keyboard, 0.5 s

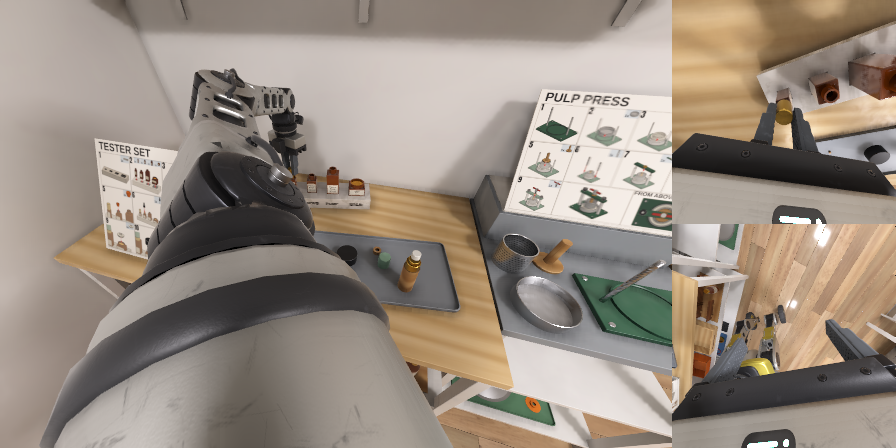R 338 152 -246, 0 100 0, 37 0 -93, 110. L -148 396 683, 0 100 0, 82 0 -57, 22. Base. Head 68 43. Camera 514, 0 69 73, 100 0 0

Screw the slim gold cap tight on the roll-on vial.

L> e60 x22
